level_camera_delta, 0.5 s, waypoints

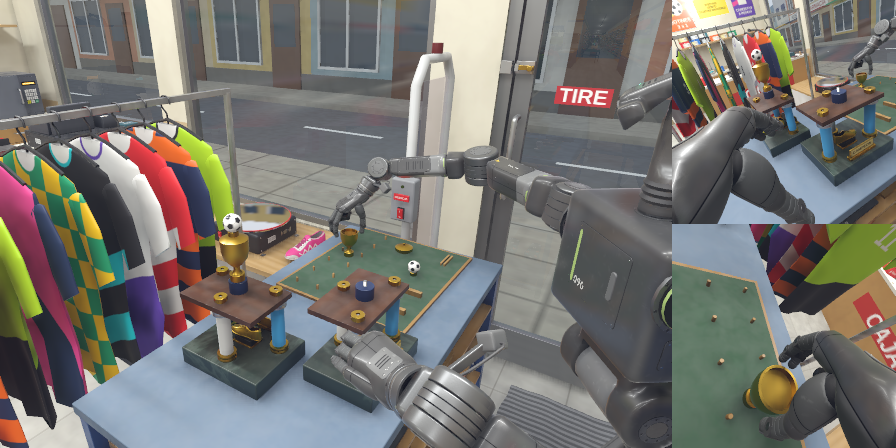R 43 609 1325, 0 100 0, -97 0 -24, 70, tips 15 4 125, 24 89 126, 7 90 126, -10 40 66, -21 39 60. L 72 468 521, 8 82 56, 66 38 -65, 96, tips 15 12 123, 21 -106 124, 4 -106 125, -13 -107 122, -28 -104 102. Base. Camera 1606, 0 40 91, 100 0 0

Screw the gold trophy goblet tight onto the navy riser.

R500506500500500500498t500501500i500499500m500497500r500500500l500500500 L500500500 B500500500
